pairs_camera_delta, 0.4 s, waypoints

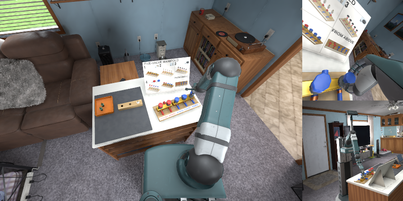R 355 -66 1038, 0 55 83, 32 -79 52, 30, tips 15 23 124, 24 68 125, 6 69 125. Base. Head 0 56. Camera 1744, 0 -56 -83

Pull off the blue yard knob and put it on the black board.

position x=-8 y=-3 z=-11 rotation rx=+0.0 ry=-0.4 rz=-0.6 grip=-15 thumb thumb_x=+1 thumb_y=+12 thumb_z=-3 index index_x=-1 index_y=-7 index_z=-1 middle middle_x=+0 middle_y=-5 middle_z=-2 | base forward=+0 left=+0 turn_left=+0.0 | head pan=-0.2 tilt=+0.0
